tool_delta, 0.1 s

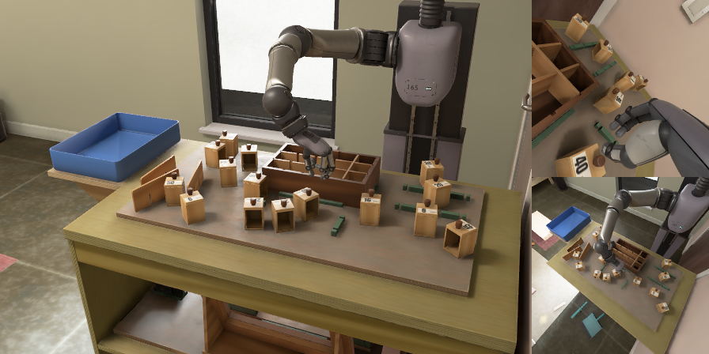R 107 589 1151, 0 100 1, 91 1 -42, 17, tips 12 24 104, 20 54 105, 5 54 105, -9 34 55. Base. Camera 721, -1 46 89, 100 3 0

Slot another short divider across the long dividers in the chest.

R500500500500500499501t500499500i500500500r500500499 B500483500
